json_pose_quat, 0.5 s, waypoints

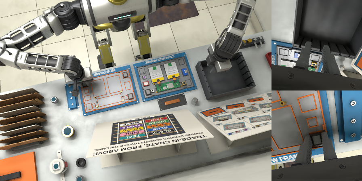R 283 -240 15, 0 -1 -100, -1 -100 1, 21. L 381 325 96, 0 0 -100, 100 -1 0, 24. Base. Camera 668 -67 989, -29 5 -96, 25 97 -2
{"right": {"position": [0.283, -0.240, 0.015], "rotation": [0.003, 1.000, -0.005, 0.000], "gripper": 0.021}, "left": {"position": [0.381, 0.325, 0.096], "rotation": [0.002, 0.710, 0.705, 0.001], "gripper": 0.024}, "base": [0.000, 0.000, 0.000]}

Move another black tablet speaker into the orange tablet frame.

{"right": {"rotation": [0.001, 1.000, -0.005, 0.000], "gripper": 0.036}}
